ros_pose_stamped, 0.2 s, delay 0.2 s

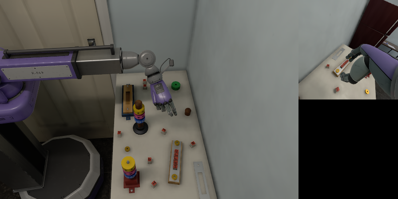R 756 -197 227, 32 -11 -94, 2 -99 12, 48, tips 15 16 122, 23 80 123, 7 78 123, -8 31 78, -18 32 70. Base. Camera 590 -755 982, 8 63 -77, 99 -15 -2
pose: {position: {x: 0.7561, y: -0.1969, z: 0.2273}, orientation: {x: 0.985, y: 0.020, z: 0.161, w: 0.058}}
gripper: {position: 0.0480}
thumb: {thumb_x: 0.0151, thumb_y: 0.0159, thumb_z: 0.1218}
index: {index_x: 0.0234, index_y: 0.0800, index_z: 0.1231}
middle: {middle_x: 0.0066, middle_y: 0.0778, middle_z: 0.1226}
ring: {ring_x: -0.0083, ring_y: 0.0312, ring_z: 0.0783}
little: {little_x: -0.0183, little_y: 0.0324, little_z: 0.0704}
base: {forward: 0.0000, left: 0.0000, turn_left: 0.000}

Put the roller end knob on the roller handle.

pose: {position: {x: 0.8188, y: -0.1386, z: 0.1663}, orientation: {x: 0.987, y: 0.134, z: 0.080, w: 0.027}}
gripper: {position: 0.0441}
thumb: {thumb_x: 0.0151, thumb_y: 0.0207, thumb_z: 0.1214}
index: {index_x: 0.0234, index_y: 0.0766, index_z: 0.1231}
middle: {middle_x: 0.0066, middle_y: 0.0764, middle_z: 0.1229}
ring: {ring_x: -0.0083, ring_y: 0.0312, ring_z: 0.0770}
little: {little_x: -0.0171, little_y: 0.0324, little_z: 0.0702}
